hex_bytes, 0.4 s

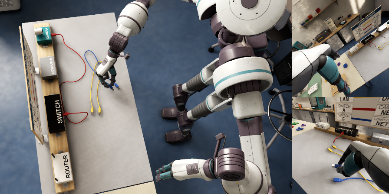R 4 1656 721, 27 87 -42, -89 5 -45, 0, tips 21 45 153, 24 72 155, 9 55 80. L 269 1184 176, 0 100 0, 99 0 13, 119, tips 21 14 152, 30 -130 154, 6 -130 154. Base. Camera 1711, 12 92 36, 99 -12 0

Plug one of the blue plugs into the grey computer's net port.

7668D7663887A21AD8FFF80080080080080080080080D7F5800800800800800800000800800800800800800800800800800800800
